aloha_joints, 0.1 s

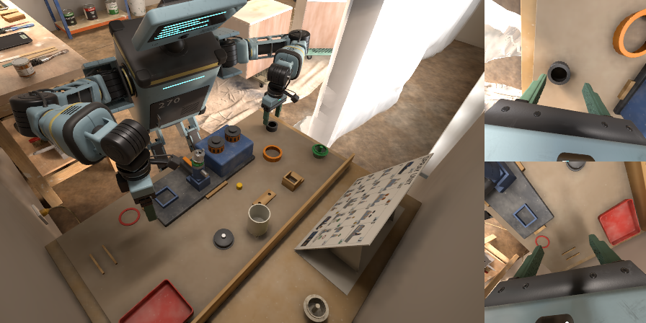R joints 146 42 -106 75 -71 99 131, 577 -317 234, 0 0 -100, 99 -17 0, 88. L joints 130 75 -97 138 95 -90 74, 348 305 84, 1 0 -100, 20 -98 1, 70. Torso joints 395. Base. Camera 1027 -373 835, -53 42 -74, 57 82 5
[2.264, 1.308, -1.696, 2.407, 1.659, -1.575, 1.299, 0.64, 2.553, 0.730, -1.852, 1.314, -1.236, 1.720, 2.294, 0.80, 0.395, 0.000, 0.000, 0.000]

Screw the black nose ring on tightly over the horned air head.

[2.250, 1.335, -1.703, 2.410, 1.638, -1.571, 1.276, 0.64, 2.553, 0.730, -1.853, 1.313, -1.236, 1.720, 2.293, 0.80, 0.395, 0.000, 0.000, 0.000]
